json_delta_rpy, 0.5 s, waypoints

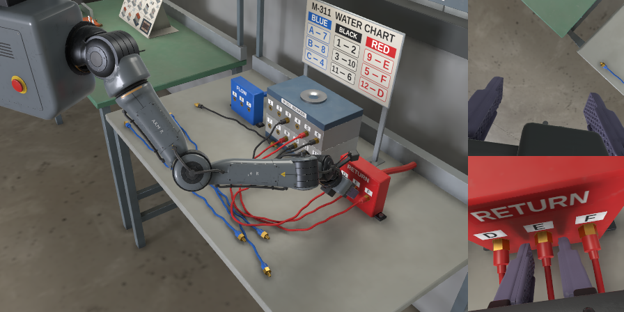R 343 -807 850, 60 -34 -72, -50 -87 -1, 29. L 534 396 1315, 0 0 -100, 0 -100 0, 94. Base. Camera -763 -975 1771, 72 36 -59, 44 -90 -1

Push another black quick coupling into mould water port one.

{"right": {"position": {"x": -9.5, "y": 44.4, "z": 53.4}, "rotation": {"roll": -0.1, "pitch": 0.0, "yaw": 0.4}}, "left": {"position": {"x": 0.2, "y": 0.0, "z": 0.2}}}
